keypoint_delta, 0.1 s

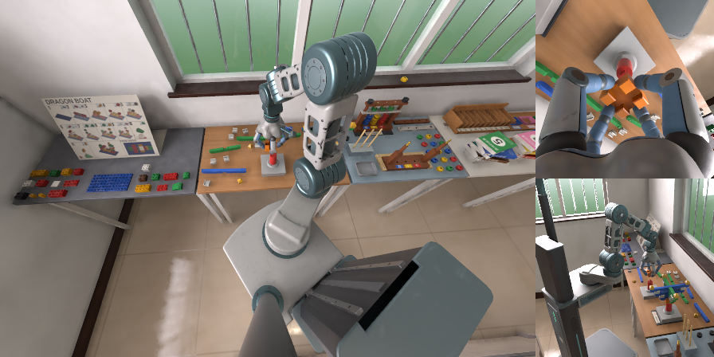R 14 628 518, -1 100 1, -99 -1 -13, 46, tips 0 -33 156, 32 0 156, 0 32 156, -33 0 156. Base. Head -36 61. Camera 1529, 0 88 48, 100 0 0

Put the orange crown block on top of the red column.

R511511493486500496515500500t500517493i470500485m500472486r530500485 B500500500
